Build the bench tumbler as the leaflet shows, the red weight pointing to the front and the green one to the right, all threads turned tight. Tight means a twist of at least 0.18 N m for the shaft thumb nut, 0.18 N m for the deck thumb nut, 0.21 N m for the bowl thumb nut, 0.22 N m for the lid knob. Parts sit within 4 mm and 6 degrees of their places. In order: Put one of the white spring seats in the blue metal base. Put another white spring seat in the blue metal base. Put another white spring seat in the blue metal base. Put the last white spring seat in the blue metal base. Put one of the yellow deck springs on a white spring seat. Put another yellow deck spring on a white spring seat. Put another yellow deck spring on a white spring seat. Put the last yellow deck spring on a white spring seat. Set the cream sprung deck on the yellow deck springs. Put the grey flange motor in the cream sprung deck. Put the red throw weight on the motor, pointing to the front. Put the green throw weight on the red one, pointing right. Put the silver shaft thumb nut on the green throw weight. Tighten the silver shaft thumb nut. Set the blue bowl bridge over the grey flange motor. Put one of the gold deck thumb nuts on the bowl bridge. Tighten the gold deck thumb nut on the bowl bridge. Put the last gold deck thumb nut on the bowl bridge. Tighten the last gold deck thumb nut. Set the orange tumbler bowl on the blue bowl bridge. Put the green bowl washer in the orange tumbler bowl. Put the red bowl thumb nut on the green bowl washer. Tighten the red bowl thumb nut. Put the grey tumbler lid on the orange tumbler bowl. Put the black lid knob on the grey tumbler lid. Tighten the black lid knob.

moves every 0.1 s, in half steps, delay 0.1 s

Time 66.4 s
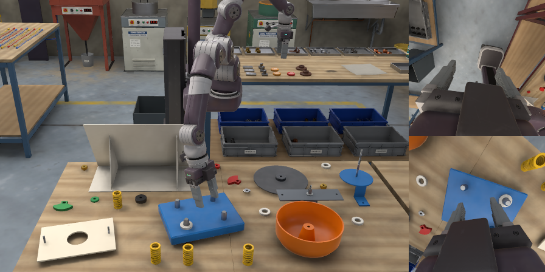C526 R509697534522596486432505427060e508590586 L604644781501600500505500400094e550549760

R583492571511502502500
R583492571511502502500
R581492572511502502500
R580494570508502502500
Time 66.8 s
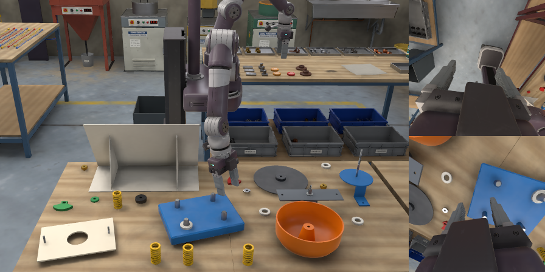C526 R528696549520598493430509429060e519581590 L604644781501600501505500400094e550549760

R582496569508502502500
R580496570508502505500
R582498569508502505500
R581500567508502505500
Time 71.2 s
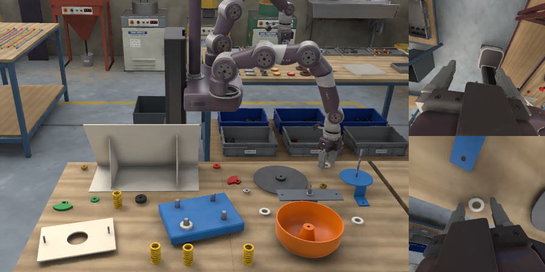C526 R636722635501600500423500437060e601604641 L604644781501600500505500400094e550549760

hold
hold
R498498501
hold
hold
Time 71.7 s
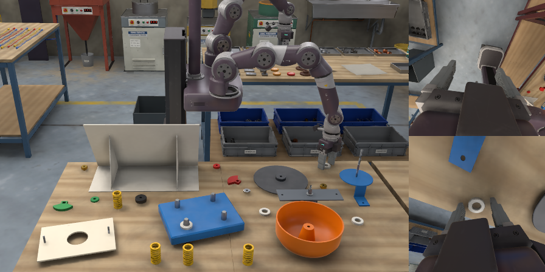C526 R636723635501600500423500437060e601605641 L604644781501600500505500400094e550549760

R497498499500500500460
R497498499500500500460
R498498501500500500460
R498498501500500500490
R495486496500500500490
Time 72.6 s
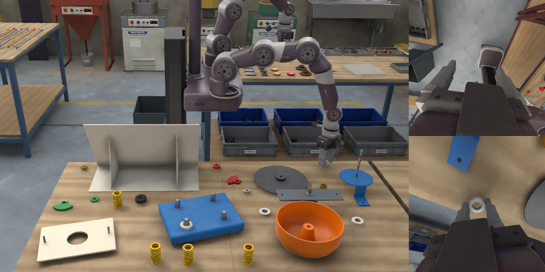C526 R633717632501600500423500437039e599599639 L604645781500600500505500400094e550548760

R427466433499502503500
R424468432499502503500
R424470432498502501500
R422472433498502501500
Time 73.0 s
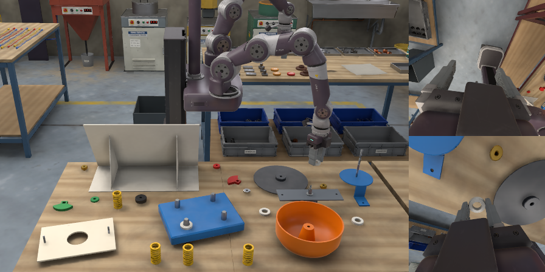C526 R617709618501600500422501438039e591588628 L604644781500600500505500400094e550549760

R422474433499502503500
R423474431499502503500
R423476431498502501500
R421478432498502501500
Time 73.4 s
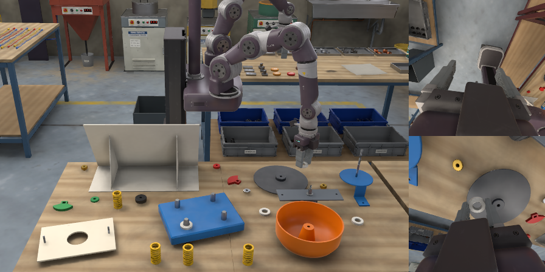C526 R601704603501600500421500439039e580581617 L604644781500600500505500400094e550549760

R423480431500502500500
R423480431500504500500
R420482430
R420484430499502503500
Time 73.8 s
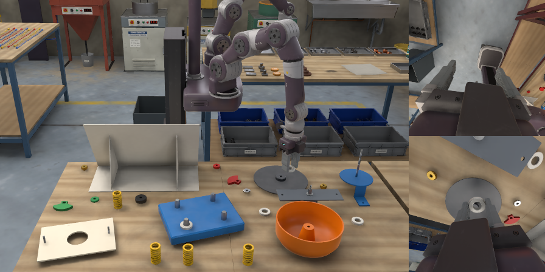C526 R584699588501600500419501441039e567577606 L604644781500600500505500400094e550549760

R422486429499502503500
R422488429498502501500
R420490430498502501500
R420492430498502501500
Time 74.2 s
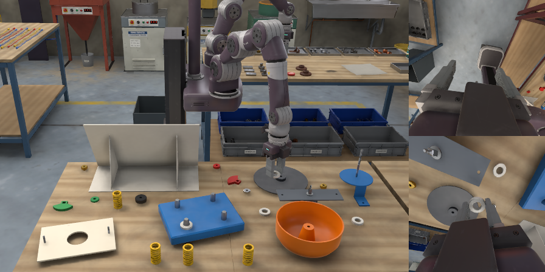C526 R567696572501600500419501442039e553576597 L604644781500600500505500400094e550549760

R420492430498502501500
R423494431498502501500
R422496429498502501500
R421498427498504501500
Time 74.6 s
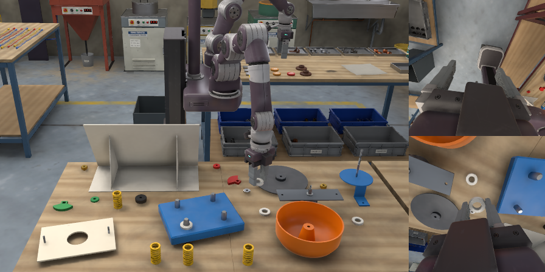C526 R549695556501600500418501443039e541578590 L604644781501600500505500400094e550549760

R422500429
R421502432
R424504432498502501500
R435510442
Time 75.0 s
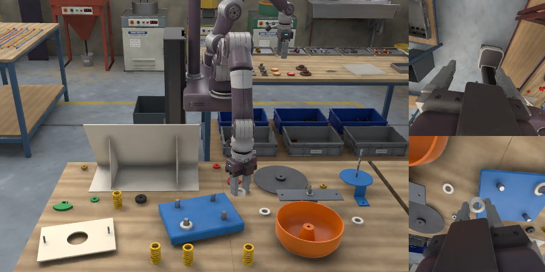C526 R532695541501600500417500445039e529584584 L604644781501600500505500400094e550549760

R454518461
R474518478
R488512489
R493508497
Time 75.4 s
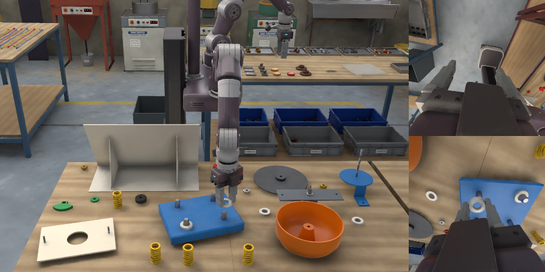C526 R522699531500600499416500446039e523592580 L603644781501600500505500400094e550549760

R497504499
R498502501
hold
R498500501
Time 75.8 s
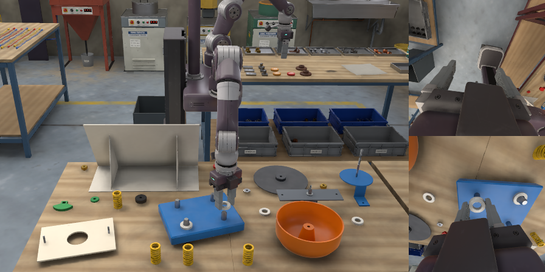C526 R521700531500600499416500446039e523594580 L604644781501600500505500400094e550549760

hold
hold
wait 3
R500496504
hold
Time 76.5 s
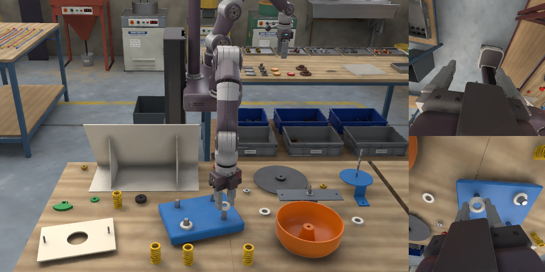C526 R521700530500600499416500446039e522594579 L604644781501600500505500400094e550549760

hold
R501498502
hold
R499502503
R499516503
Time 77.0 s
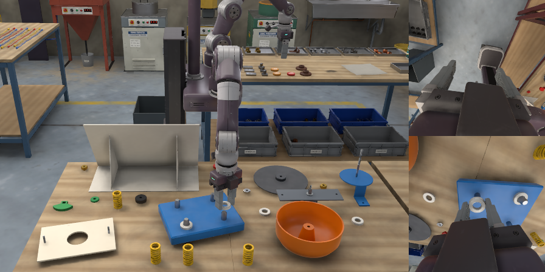C526 R521700531500600499416500446039e523593580 L604644781501600500505500400094e550549760

R498530501501502502500
R498534501
R499532503498500501500
R499528503
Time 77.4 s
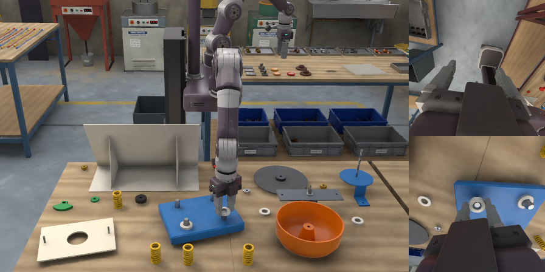C526 R521707531499600500416499446039e523598578 L604644781501600500505500400094e550549760

R499524503
R501518502
R499514503
R498506501
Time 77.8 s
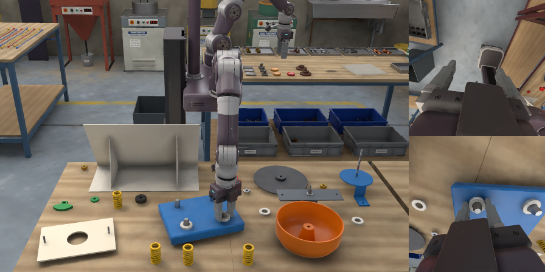C526 R521713531499600499416499446039e523603577 L604644781501600500505500400094e550549760

hold
hold
R500502500500500500512
hold
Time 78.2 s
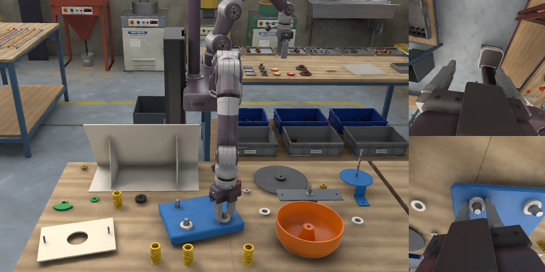C526 R521713531499600499416499446041e523603577 L604644781501600500505500400094e550549760

hold
R499496503
R499492506
R499470503
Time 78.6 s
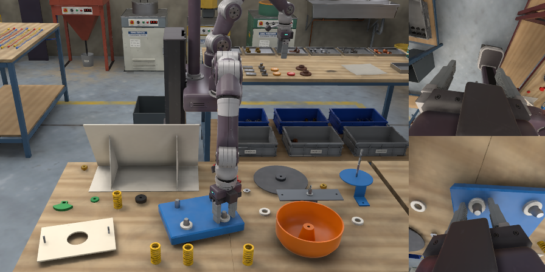C526 R521713531499600499416499446051e523604577 L604644781501600500505500400094e550549760

R503446501500498500509
R514442510500496500500
R527448521500492500500
R550466534500484500500
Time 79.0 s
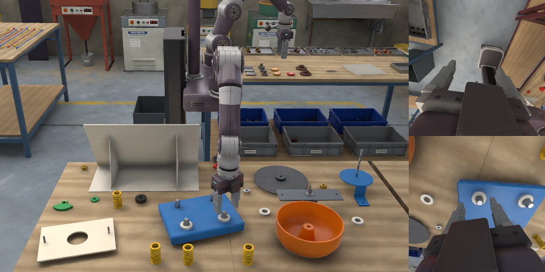C526 R523703532499600499417499444060e524596579 L604644781501600500505500400094e550549760

R570484548502478499500
R582500555502476499500
R585510555500476500500
R583518556500476500500
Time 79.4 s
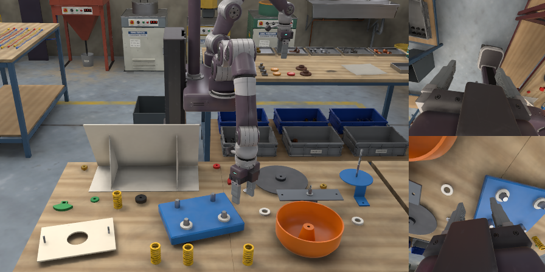C526 R539701542499600499427499431060e533588583 L604644781501600500505500400094e550549760

R579526554502476499500
R564532545502480499500
R545534533501486497500
R525526520499492498500
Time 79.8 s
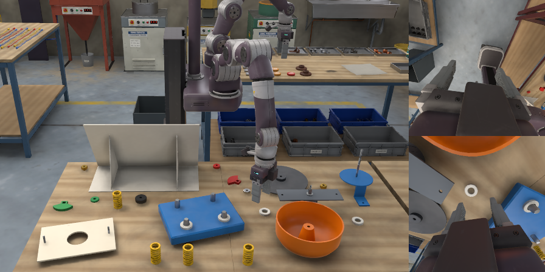C526 R555707553499600499440499420060e545589586 L604644781501600500505500400094e550549760

R508518509
R503512505
R500506504
R499502503
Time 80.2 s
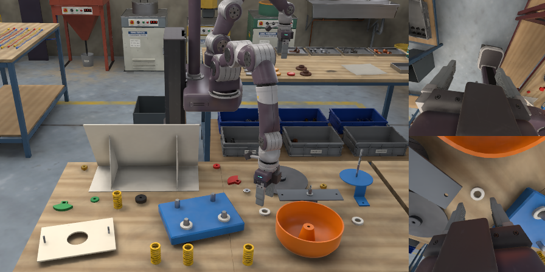C526 R558711554500600499441499419060e548592585 L604644781501600500505500400094e550549760

hold
hold
R498496501
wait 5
R500520496502498499500
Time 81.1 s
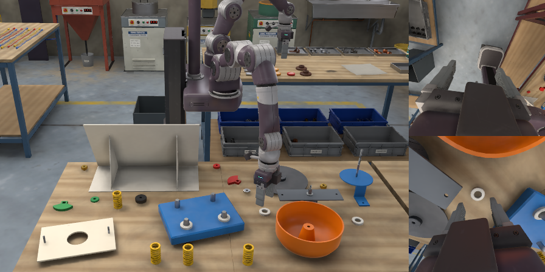C526 R558712554500600499441499419060e548593585 L604644781501600500505500400094e550549760

R502540489
R502542492
R501534497
R499524503
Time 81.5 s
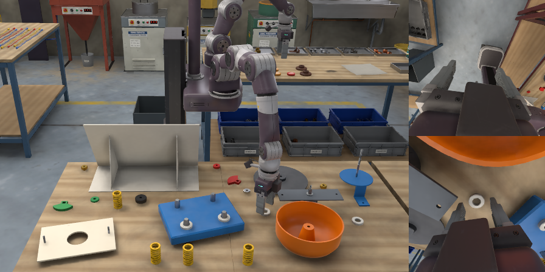C526 R559720552500600500442500418060e549600583 L604644781501600500505500400094e550549760

R498514504
R497504502
R498500501
hold
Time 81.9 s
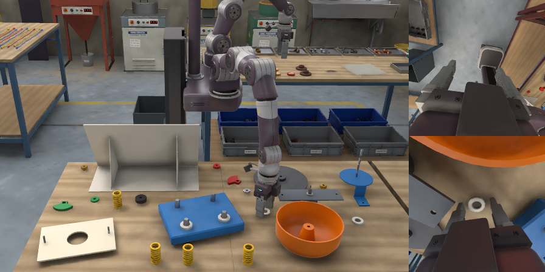C526 R559723552500600500442500418060e549603582 L604644781501600500505500400094e550549760

hold
R499498503500500500460
R498498504500500500460
R497498502500500500460
R498496501500500500490
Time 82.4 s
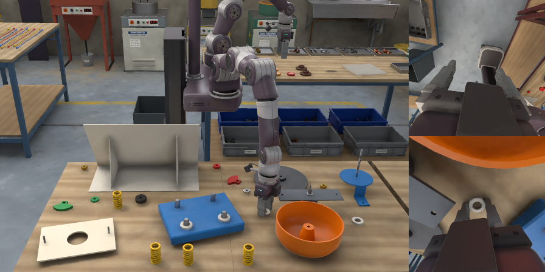C526 R559723553500600500442500418039e549603582 L604644781501600500505500400094e550549760

R498494501500500500490
R491476501499500498490
R479454501
R454444498500502500500
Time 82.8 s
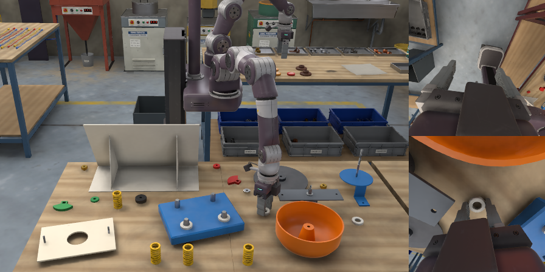C526 R558721552500600499442500418039e548601582 L604644781500600500505500400094e550549760

R431446496
R417450496501502502500
R410454496501504502500
R407458495501504502500
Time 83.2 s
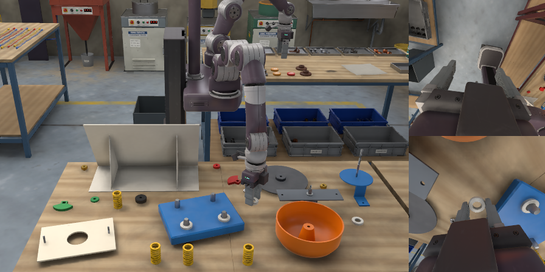C526 R545709551501600499441500419039e538591583 L604644781501600500505500400094e550549760

R407462495501504502500
R405466496501504502500
R402470496500504500500
R401474494500504500500
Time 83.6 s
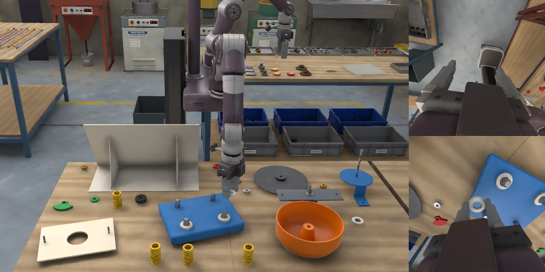C526 R524701550500600500439500421039e524584585 L604644781501600500505500400094e550549760

R401478494499504503500
R400484495499504503500
R401490494501504502500
R404496494501504502500
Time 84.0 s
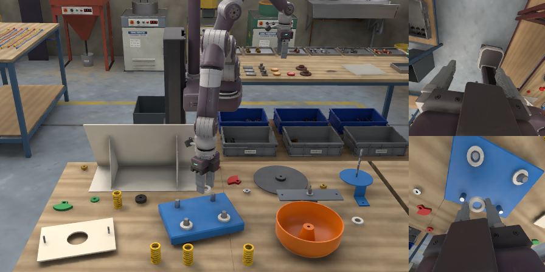C526 R502696548500600499436500423039e511582588 L604644781501600500505500400094e550549760

R411500495499504503500
R435510499
R461518499500502500500
R481516500
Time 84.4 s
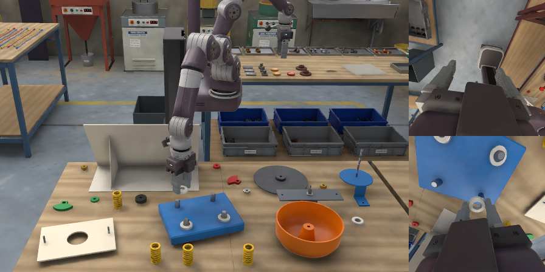C526 R484697547500600500434500425039e500586588 L603644781501600500505500400094e550549760

R493510500
R498504501
R499502503
hold
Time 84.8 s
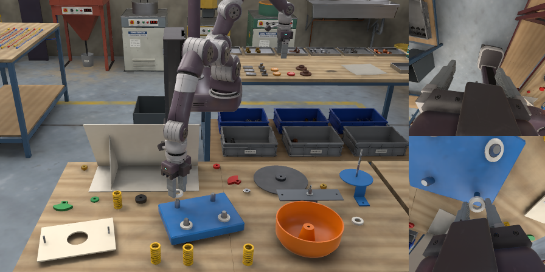C526 R481700547500600500434500425039e498589587 L603644781501600500505500400094e550549760

hold
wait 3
R502500503
hold
R501498502
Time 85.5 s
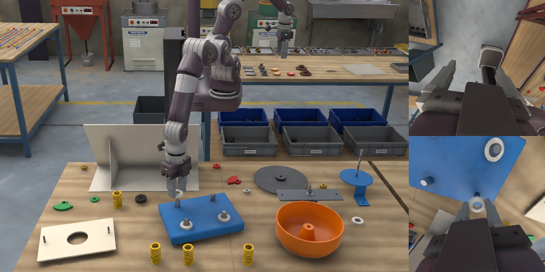C526 R481700547500600500434500425039e498589587 L603644781501600500505500400094e550549760

hold
hold
R501514502498500501500
R501532502
R500536500
